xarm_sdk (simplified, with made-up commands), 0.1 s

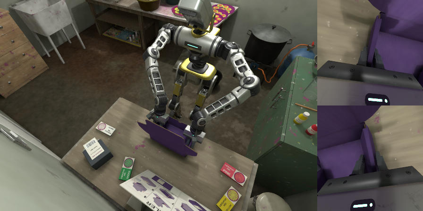R 602 51 59, 37 8 -92, 6 -100 -6, 32. L 586 272 47, 37 2 -93, 6 -100 0, 16. Base. Camera 983 377 969, -47 -37 -80, -57 82 -5
right.set_servo_cartesian([602.4, 51.3, 59.1, -176.0, -22.1, 1.7])
right.set_gripper_position(247)
left.set_servo_cartesian([585.9, 271.9, 46.8, 180.0, -21.9, 3.7])
left.set_gripper_position(126)
base.move(0.0, 0.0, 0.0)

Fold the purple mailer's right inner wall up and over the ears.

right.set_servo_cartesian([602.0, 43.7, 47.0, -178.8, -24.0, 2.8])
right.set_gripper_position(209)
left.set_servo_cartesian([587.5, 272.7, 45.6, 180.9, -23.9, 3.3])
left.set_gripper_position(182)
base.move(-0.1, 0.0, 0.0)
